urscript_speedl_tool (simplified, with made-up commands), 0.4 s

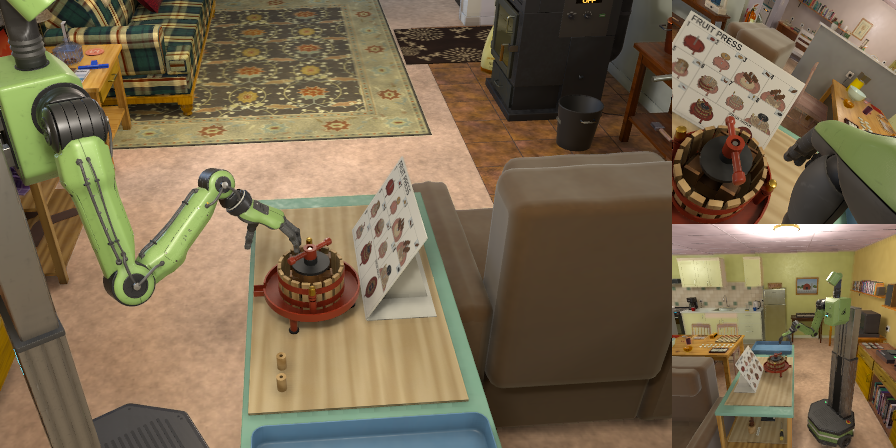R -171 1001 1374, 3 100 6, 100 -3 4, 96, tips 15 -12 123, 21 103 125, 4 106 125, -13 107 122. Base. Camera 1292, -1 57 82, 100 1 0

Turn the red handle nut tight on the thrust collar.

halt
